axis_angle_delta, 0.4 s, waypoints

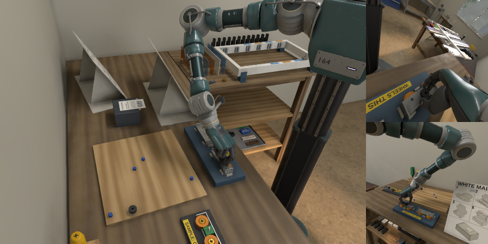R 309 -203 63, -1 0 -100, 3 100 0, 24, tips 15 28 124, 24 67 125, 6 67 125, -10 43 56, -22 42 51. Base. Camera 967 119 754, -63 -49 -60, -64 77 4

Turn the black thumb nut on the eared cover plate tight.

position: 0.0 0.2 0.0; rotation: 0.01 -0.01 1.00 48.4; gripper: 2.8; thumb: 0.0 -0.2 0.0; index: 0.0 0.1 0.0; middle: 0.0 0.1 0.0; ring: 0.0 -0.2 0.5; little: 0.0 -0.2 0.5
base: 0.0 0.0 0.0
